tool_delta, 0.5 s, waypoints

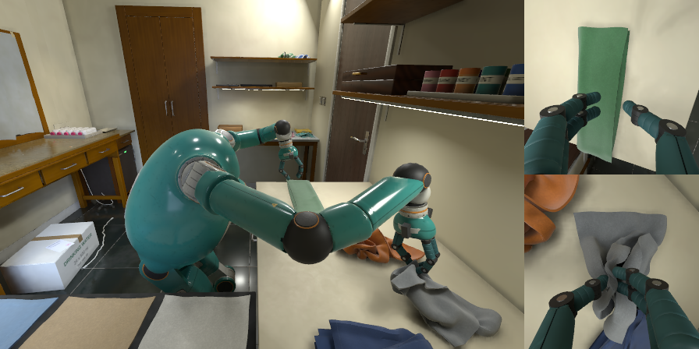R 396 424 484, 23 97 -8, 58 -20 -79, 4, tips 0 -11 144, 12 9 147, -12 11 146. L 154 408 1059, 26 96 -6, -96 25 -8, 31, tips 0 25 145, 12 -23 146, -12 -23 146. Base. Camera 1347, 0 36 93, 100 -1 0

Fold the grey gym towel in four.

R501498493499501500497t500527484i500476487m500479489 L500500500500500500499t500500500i500500500m500500500
